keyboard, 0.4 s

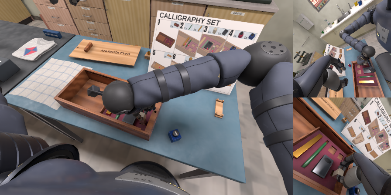R -18 434 221, 7 98 -18, 39 14 91, 16, tips 15 30 124, 23 61 125, 6 62 125, -10 43 56, -22 41 51. L -161 88 299, -1 100 0, -100 -1 -4, 24, tips 16 -27 124, 24 -67 125, 7 -67 125, -10 -40 66, -21 -39 60. Base. Head 16 56. Camera 512, 0 82 57, 100 0 0

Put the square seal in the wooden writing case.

R> a2 f9 w1 i1 e1 x15
